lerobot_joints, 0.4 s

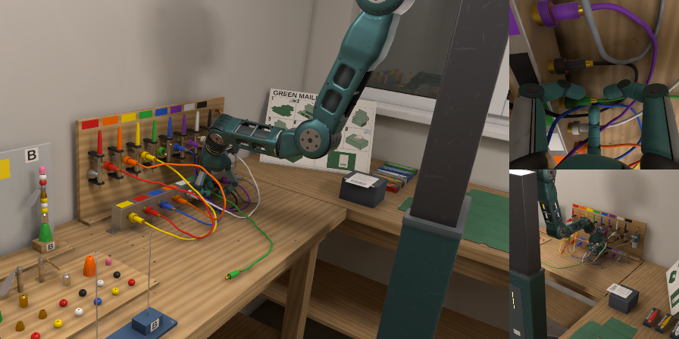R joints 2 10 79 -35 -57 -133, 494 -88 880, 3 -12 -99, -77 63 -10, 31, tips 0 -24 135, 21 12 136, -20 12 135. Torso joints 836. Base. Camera -167 1000 1403, 42 -85 -32, -88 -47 10
{"j1.pos": 2.3, "j2.pos": 10.1, "j3.pos": 78.8, "j4.pos": -35.0, "j5.pos": -56.9, "j6.pos": -133.2, "grip.pos": 21, "thumb_x.pos": 0.0, "thumb_y.pos": -24.2, "thumb_z.pos": 135.0, "index_x.pos": 20.7, "index_y.pos": 12.0, "index_z.pos": 136.2, "middle_x.pos": -20.1, "middle_y.pos": 11.6, "middle_z.pos": 134.9, "t1.pos": 835.7, "forward.pos": 0.0, "left.pos": 0.0, "turn_left.pos": 0.0}

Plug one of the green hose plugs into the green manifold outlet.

{"j1.pos": 2.5, "j2.pos": 9.4, "j3.pos": 83.3, "j4.pos": -33.2, "j5.pos": -60.1, "j6.pos": -136.3, "grip.pos": 25, "thumb_x.pos": 0.0, "thumb_y.pos": -29.1, "thumb_z.pos": 138.0, "index_x.pos": 20.1, "index_y.pos": 11.7, "index_z.pos": 136.3, "middle_x.pos": -24.4, "middle_y.pos": 13.8, "middle_z.pos": 138.1, "t1.pos": 835.6, "forward.pos": 0.2, "left.pos": 0.0, "turn_left.pos": 0.0}
